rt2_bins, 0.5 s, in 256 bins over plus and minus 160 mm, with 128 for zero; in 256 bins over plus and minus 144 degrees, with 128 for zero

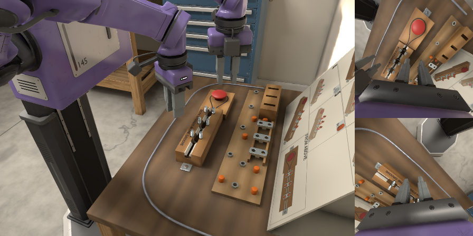R 370 -29 85, 0 -1 -100, -83 56 -1, 24. L 471 69 141, 0 0 -100, 90 43 0, 24. Base. Camera 623 -520 472, -36 71 -60, 91 42 -5

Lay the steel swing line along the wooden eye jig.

0 109 223 105 128 128 150 190 143 192 127 128 128 92 191 128 128 128
